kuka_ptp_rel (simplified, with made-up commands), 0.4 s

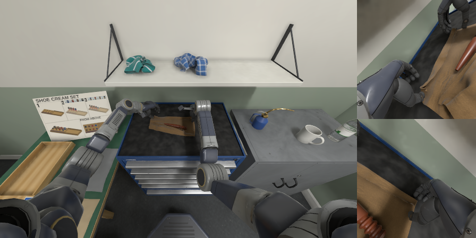R joints -24 47 23 61 -17 -64 3, 681 -91 981, 7 4 -100, 100 0 7, 41, tips 15 19 124, 21 75 125, 4 75 126, -12 76 122, -28 78 109. L joints 26 58 -52 46 77 -47 -46, 712 163 983, 21 -17 -96, -74 62 -27, 41, tips 15 -19 124, 21 -75 125, 4 -75 125, -13 -75 122, -28 -77 109. Torso joints 687. Base. Head 0 46. Camera 116 1 1550, 70 0 -72, 0 -100 0

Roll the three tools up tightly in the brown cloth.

R: PTP_REL {A1 0.06, A2 0.16, A3 -0.03, A4 -0.42, A5 -0.06, A6 0.23, A7 0.08}
R: GRIP(41.7)
L: PTP_REL {A1 0.64, A2 -0.03, A3 -1.74, A4 2.69, A5 -3.58, A6 0.39, A7 6.49}
L: GRIP(45.9)
